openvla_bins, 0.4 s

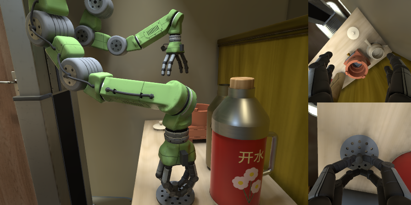R 64 237 503, 4 97 24, 97 -10 24, 11, tips 19 -14 145, 18 13 145, -18 5 141, -18 -5 141. L 110 -157 948, 4 97 24, 71 -20 68, 126, tips 19 74 146, 18 -74 146, -18 -74 146, -18 74 146. Base. Camera 389, -4 -97 -24

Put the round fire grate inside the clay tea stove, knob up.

128 119 126 128 128 128 0 128 128 128 128 128 128 128 127 128 128 128 128 128 128 128 128 128 128 254 128 128 128 128 128 128 128 128 128 128 128 128 128 128 128
